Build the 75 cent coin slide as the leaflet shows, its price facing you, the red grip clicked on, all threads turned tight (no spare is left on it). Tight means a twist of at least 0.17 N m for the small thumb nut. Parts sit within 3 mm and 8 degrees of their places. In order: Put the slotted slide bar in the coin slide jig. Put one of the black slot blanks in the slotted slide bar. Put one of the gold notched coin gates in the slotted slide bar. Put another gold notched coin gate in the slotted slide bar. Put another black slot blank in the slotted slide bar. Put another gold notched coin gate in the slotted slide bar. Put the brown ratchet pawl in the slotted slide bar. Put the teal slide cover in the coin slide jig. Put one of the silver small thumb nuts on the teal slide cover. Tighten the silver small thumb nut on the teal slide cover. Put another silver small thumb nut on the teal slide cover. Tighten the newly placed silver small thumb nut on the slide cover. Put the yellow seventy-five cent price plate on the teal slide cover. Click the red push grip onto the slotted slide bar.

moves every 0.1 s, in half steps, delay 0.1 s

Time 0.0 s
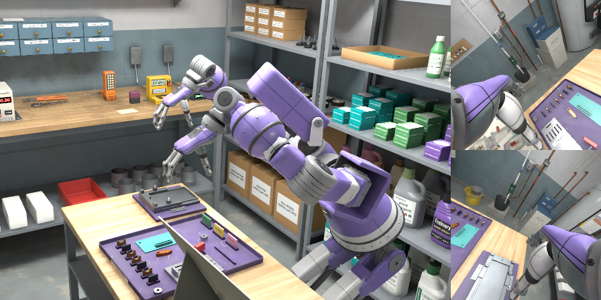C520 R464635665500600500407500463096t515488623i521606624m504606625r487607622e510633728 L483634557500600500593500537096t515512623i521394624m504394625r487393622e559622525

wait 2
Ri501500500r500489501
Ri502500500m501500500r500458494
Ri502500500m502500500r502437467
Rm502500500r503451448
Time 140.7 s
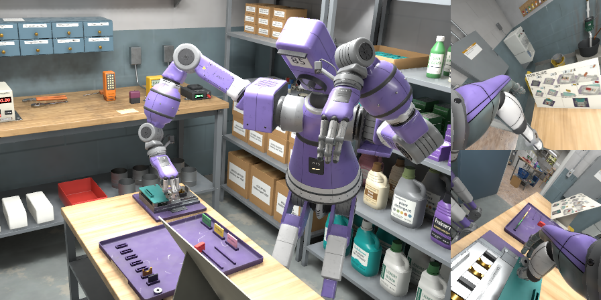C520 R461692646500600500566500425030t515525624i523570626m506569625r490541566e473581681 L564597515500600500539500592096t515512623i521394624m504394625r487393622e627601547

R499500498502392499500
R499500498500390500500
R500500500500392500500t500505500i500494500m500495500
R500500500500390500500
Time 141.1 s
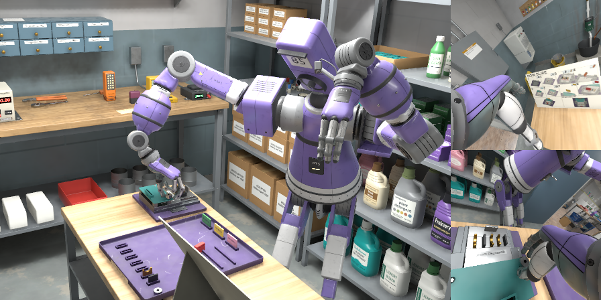C520 R461692646500600500600500505029t515525624i523570626m506569625r490541566e468586668 L564597515500600500539500592096t515512623i521394624m504394625r487393622e627601547

R500500500500402500500i500494500m500495500
R499498498500420500500t500499500i500494500m500495500
R502498499500450500500i500494500m500495500
R502500499501478502500i500493500m500495500
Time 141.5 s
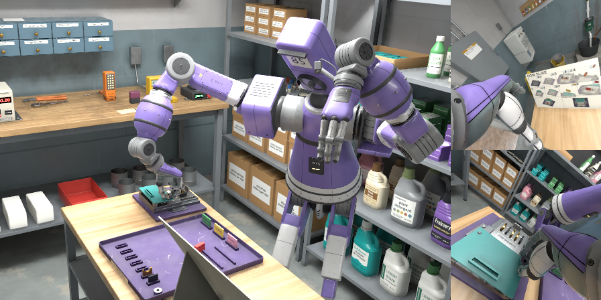C520 R461692646501600500576500565019t515528624i524561626m506562625r490541566e468585661 L564597515500600500539500592096t515512623i521394624m504394625r487393622e627601547

R500500500501508502500i500499499m500495500
R499500498500536500500t500502500i500497499m500499500
R497500499500566500500t500508498i499494498m500498498r500500499
R498502501500590500500t501513497i499492498m499495497r500500497
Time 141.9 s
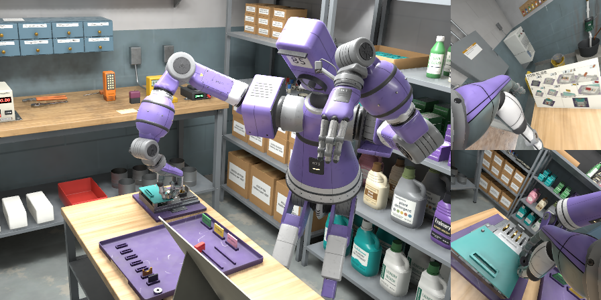C520 R461692646500600500583500555018t515527625i524559626m507560626r490541566e468586664 L565597515500600500539500592096t515512623i521394624m504394625r487393622e627601547

R500502500500604500500t501516495i498490496m499492496
R500500500500610500500i498491497r500500497
R500500500500610500500t503515496i498491497r500500497e515484547
R500500500500612500500
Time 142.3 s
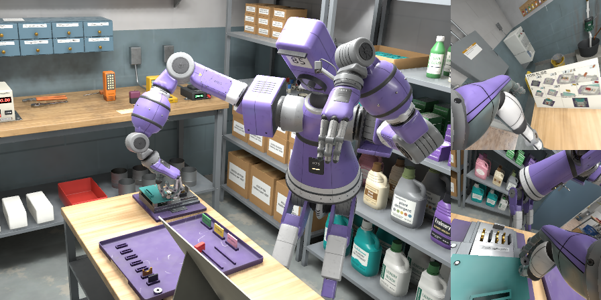C520 R461692646500600501600500494013t514530624i524557625m506559625r490541563e469586672 L564597515500600500539500592096t515512623i521394624m504394625r487393622e627601547

R500500500498612501500t504515496r500500497
R501500502498608501500
R501500502500610500500r500501497
R501500502500610500500
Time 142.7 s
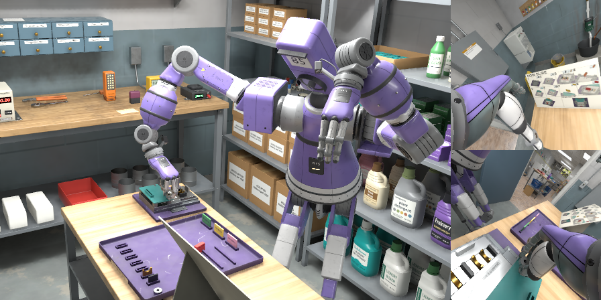C520 R461692646500600500557500418013t514530624i525557626m506559625r490541559e475580685 L564597515500600500539500592096t515512623i521394624m504394625r487393622e627601547

R501500502500598500500
R502500503500576500500t505515496i497490497r500501498
R502500503500564500500
R502500503501560502500
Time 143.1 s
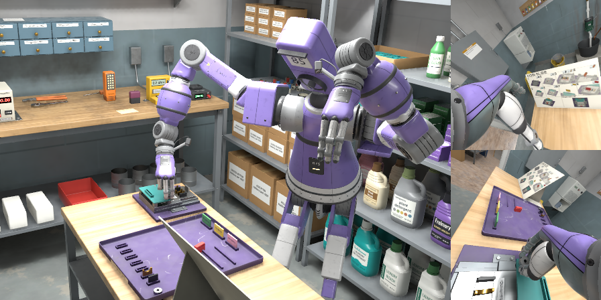C520 R461692646500600500501500400013t514531624i525558626m506559625r490542557e480579695 L565597515500600500539500592096t515512623i521394624m504394625r487393622e627601547

R502500503501556502500
R504500503501548502500
R504500503500546500500t504513496i497488495m500491497r500501500e549578587
R504500503500546500500e539572563
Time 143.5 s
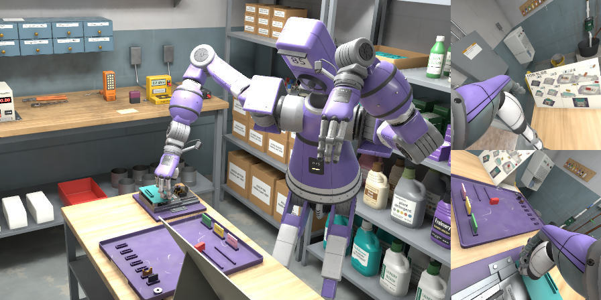C520 R461692646500600500461500408013t515531624i524559627m506560625r490542556e489589714 L564597515500600500539500592096t515512623i521394624m504394625r487393622e627601547

R504502503503554501500e529562544
R505502502503576501500e516572530
R504500503501592502500
R503500501501586502500
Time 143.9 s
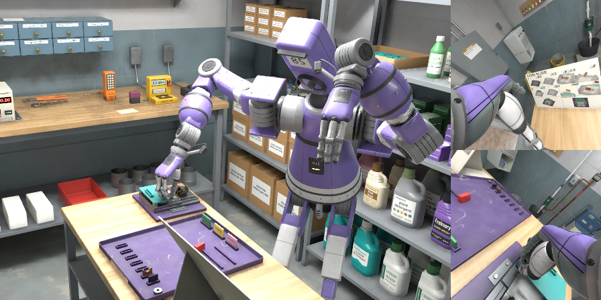C520 R461693646501600500426501432013t514532624i524559626m506561626r490543556e495604724 L564597515500600500539500592096t515512623i521394624m504394625r487393622e627601547

R503500501501562502500
R504500500501532502500
hold
hold
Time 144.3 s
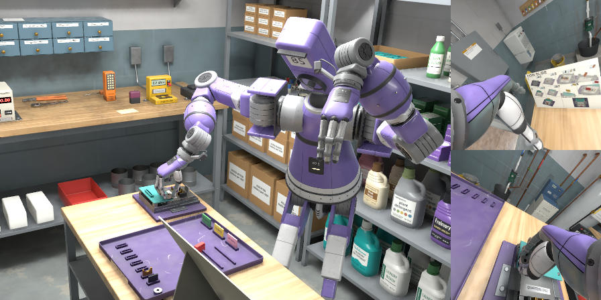C520 R461693646500600499404499473013t515532624i524560626m506560626r490543556e491614722 L564597515500600500539500592096t515512623i521394624m504394625r487393622e627601547

Rt503510497i498488496m500491496
Rt501505499i499495499m500496499
Rt500499500i500501500m500501500
R504500500500492500500
R503500501500474500500t500498500i499501500m500501500
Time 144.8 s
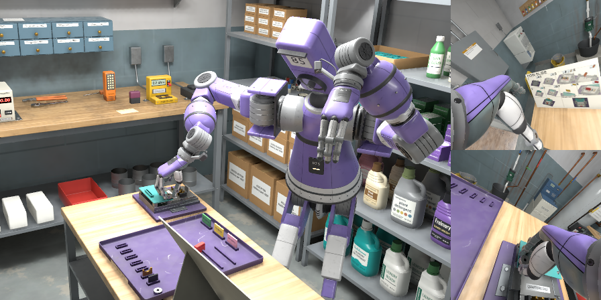C520 R461692646500600500404500472017t515531624i525562627m506563626r490543556e492614723 L564597515500600500539500592096t515512623i521394624m504394625r487393622e627601547

R500500500502450499500t500497500i499501499m500501499
R500500500502420499500t500496500i499502499m500503499
R502500499500402500500t500493500i499509498m500507499r500498504e508418489
R500500500498408501500t500496501m501507500r500499505
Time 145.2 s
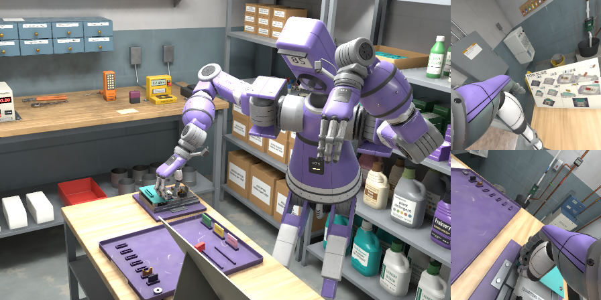C520 R462693646501600501428501430025t515526624i523566625m506567625r490543557e495602724 L565597515500600500539500592096t515512623i521394624m504394625r487393622e627601547

R497498499497424502500i500507499r500499505
R495498498499436503500i501500500m501502500r500499505
R495498498499436503500i501498501m500499500r500499505
R498500497498428501500i500497501m500498500r500499504e449444405
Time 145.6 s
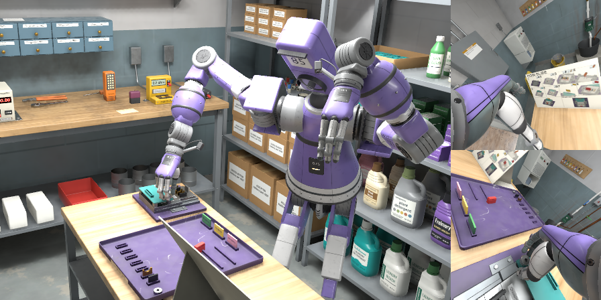C520 R461692646500600500465500406033t515524625i524572625m507572625r490541563e489589714 L564597515500600500539500592096t515512623i521394624m504394625r487393622e627601547

R501500497499420498500
R503502501501412497500e457488423
R503502501502400499500
R503502501502392499500e462522448
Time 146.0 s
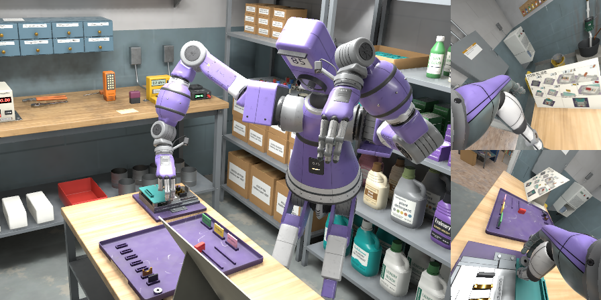C520 R461692646500600500533500406030t515524625i524569626m507570625r490540566e477581692 L564597515500600500539500592096t515512623i521394624m504394625r487393622e627601547

R500500500500388500500
R498500501500388500500
R498500501502390499500
R499500498502392499500
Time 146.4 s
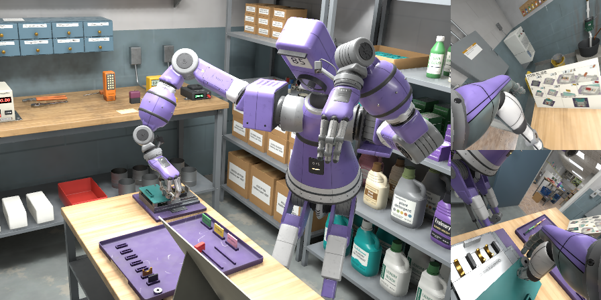C520 R461692646500600500591500458030t515524625i524569626m507570625r490540566e471588683 L564597515500600500539500592096t515512623i521394624m504394625r487393622e627601547

R501500497500390500500t500501500i500499500m500499500
R501500497500388500500t500506500i500494500m500495500
R499500498500388500500m500495500
R499500498500402500500t500506500i500494500m500494500
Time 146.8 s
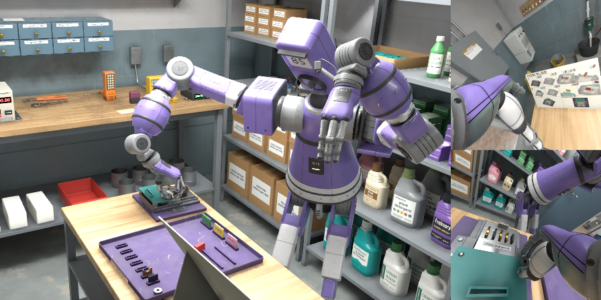C520 R461693646500600500594500535022t515528625i524565626m507566626r490540566e467594677 L564597515500600500539500592096t515512623i521394624m504394625r487393622e627601547

R501500497500422500500t500500499i500494500m500494500
R503500496500452500500i500494500m500494500
Ri500494500m500494500
R502498499498510501500t499505499i500498499m500499499
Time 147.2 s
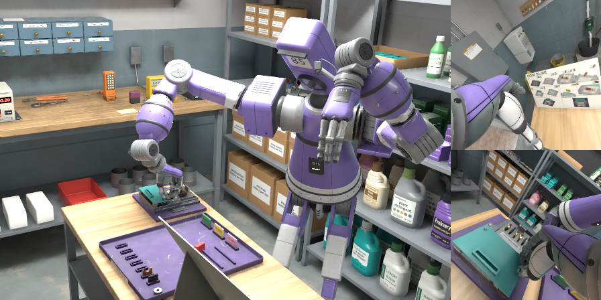C520 R461693646500600501573499568018t516528624i524560626m507560626r490540566e466595674 L564597515500600500539500592096t515512623i521394624m504394625r487393622e627601547

R500500500498538501500t500512498i499496498m499497498r500500498
R499500498500568500500t501518496i498494497m499495497r500500497
R502500499500592500500t502517495i498493497m499493496r500500497
R502500499500604500500i499491497m500491496r500500497
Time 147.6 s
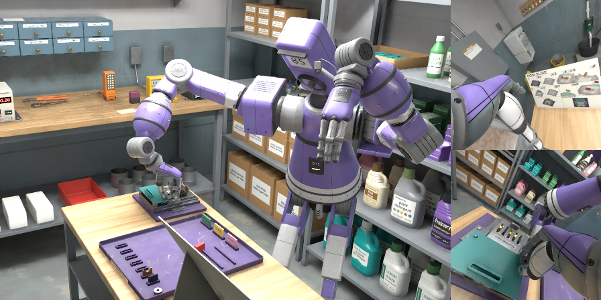C520 R461693646500600501595500531014t515530624i523559625m506560625r490540563e467594678 L564597515500600500539500592096t515512623i521394624m504394625r487393622e627601547

R502500499500610500500m500492497r500500497
R502500499500612500500r500500497
R501498502498610501500r500500497
R501498502498608501500
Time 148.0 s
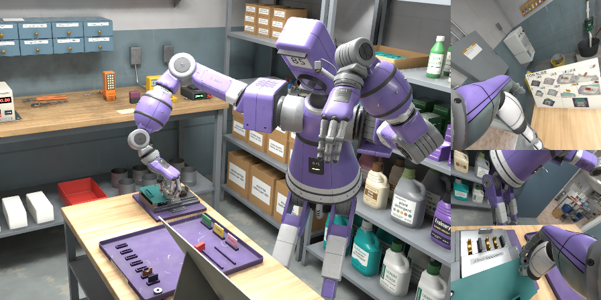C520 R461693646500600500589500453014t514530624i525558625m507560625r490541559e471588685 L564597515500600500539500592096t515512623i521394624m504394625r487393622e627601547

R501500502499610498500t504517496r500501497
R501500502499608498500
R501500502500608500500
R503500501501602502500t505516495m499491496r500501499
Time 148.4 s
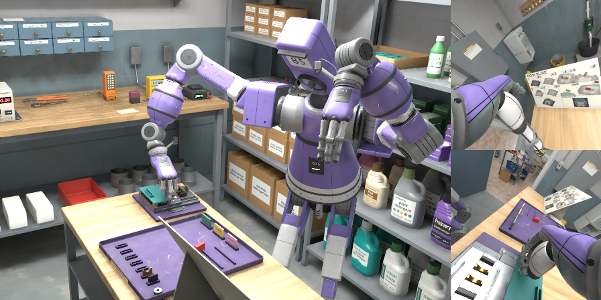C520 R461693646500600500529500404014t514531624i525558625m507561626r490541557e478582694 L564597515500600500539500592096t515512623i521394624m504394625r487393622e627601547

R503500501498596501500
R501498502498590501500
R504500503500582500500
R505500502502578499500i497490497r500501500e549568589
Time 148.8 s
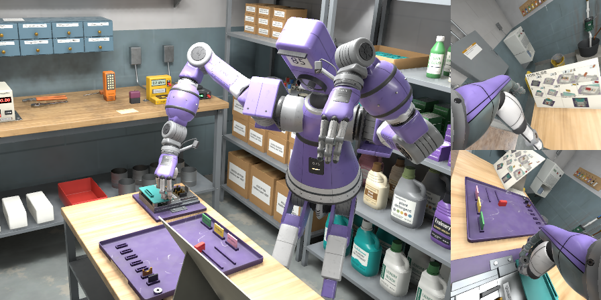C520 R461693646500600500464500407013t516532624i525560626m506561626r490542556e488587712 L564597515500600500539500592096t515512623i521394624m504394625r487393622e627601547

R504500500502582499500e538574568
R503500498501594502500e520582548
R503500498499596503500
R503500501499584503500t505513496i497489496
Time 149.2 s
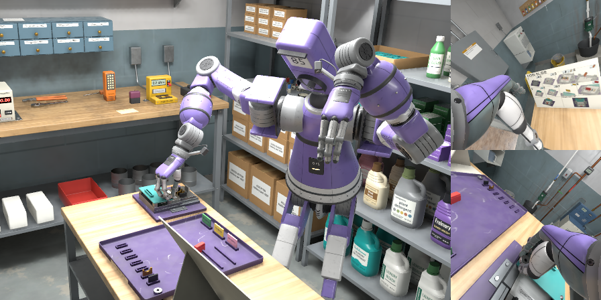C520 R461693646501600499415500447013t514533624i525559626m505563626r490543556e492604722 L565597515500600500539500592096t515512623i521394624m504394625r487393622e627601547

R499500503501562502500
R501500502503530501500m500488495
R503500501502508499500
hold
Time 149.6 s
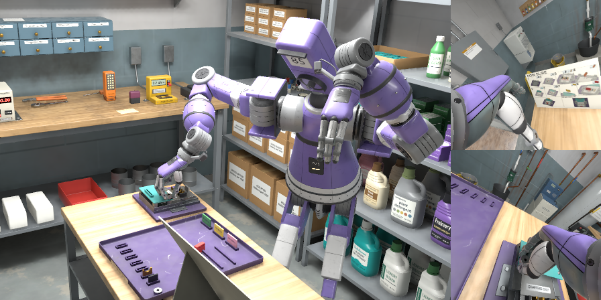C520 R461693646500600500404500473013t517533624i524560626m506562626r490543556e489609720 L564597515500600500539500592096t515512623i521394624m504394625r487393622e627601547

hold
Rt501507498i498493498m500493498
Rt500501500i500499500m500499500
Rt500499500i500501500m500501500
R500500500501492502500t500498500i500501500m500501500
R500500500501472502500t500498500i499501500m500501500
